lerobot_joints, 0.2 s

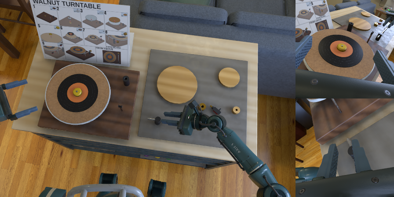R joints 95 63 -99 107 -33 44 -52, 457 -121 116, 9 89 -46, 94 -23 -26, 26. L joints 68 98 -61 96 -16 60 -74, 440 398 236, 55 -80 -24, -82 -57 0, 108. Torso joints 336. Base. Camera 195 -79 1137, 31 4 -95, 14 -99 0
{"right_j1.pos": 94.5, "right_j2.pos": 63.0, "right_j3.pos": -99.2, "right_j4.pos": 106.7, "right_j5.pos": -33.4, "right_j6.pos": 44.3, "right_j7.pos": -51.6, "right_grip.pos": 23, "left_j1.pos": 67.6, "left_j2.pos": 98.5, "left_j3.pos": -60.9, "left_j4.pos": 96.3, "left_j5.pos": -16.3, "left_j6.pos": 59.5, "left_j7.pos": -73.7, "left_grip.pos": 98, "t1.pos": 336.0, "forward.pos": 0.0, "left.pos": 0.0, "turn_left.pos": 0.0}

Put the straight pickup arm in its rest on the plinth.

{"right_j1.pos": 94.8, "right_j2.pos": 62.5, "right_j3.pos": -99.1, "right_j4.pos": 103.7, "right_j5.pos": -36.9, "right_j6.pos": 50.4, "right_j7.pos": -57.1, "right_grip.pos": 23, "left_j1.pos": 67.6, "left_j2.pos": 98.5, "left_j3.pos": -60.9, "left_j4.pos": 96.3, "left_j5.pos": -16.3, "left_j6.pos": 59.5, "left_j7.pos": -73.7, "left_grip.pos": 98, "t1.pos": 336.0, "forward.pos": 0.0, "left.pos": 0.0, "turn_left.pos": 0.0}
